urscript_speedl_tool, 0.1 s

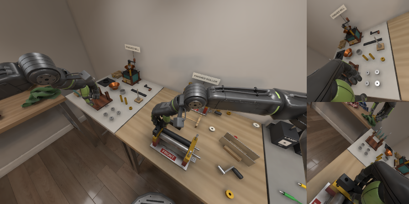R 32 406 292, 0 100 0, -89 0 45, 13, tips 16 32 125, 21 61 126, 4 60 125, -12 57 122, -28 56 109. L -273 321 367, 0 100 0, -7 0 -100, 29, tips 15 -25 125, 21 -69 125, 5 -69 126, -13 -70 122, -27 -71 109. Base. Camera 551, 0 67 74, 100 0 0

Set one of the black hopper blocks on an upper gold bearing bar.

speedl(in_tool([0.006, 0.013, -0.004, 0.00, 0.00, 0.00]), a=5) # right
rq_move(255) # right
set_thumb([0.000, 0.000, 0.000]) # right
set_index([0.000, 0.000, 0.000]) # right
set_middle([0.000, 0.000, 0.000]) # right
set_ring([0.000, 0.000, 0.000]) # right
set_little([0.000, 0.000, 0.000]) # right
speedl(in_tool([0.000, 0.000, 0.000, 0.00, 0.00, 0.00]), a=5) # left
rq_move(177) # left
set_thumb([0.000, 0.000, 0.000]) # left
set_index([0.000, 0.000, 0.000]) # left
set_middle([0.000, 0.000, 0.000]) # left
set_ring([0.000, 0.000, 0.000]) # left
set_little([0.000, 0.000, 0.000]) # left
set_base([0.000, 0.000, 0.00])
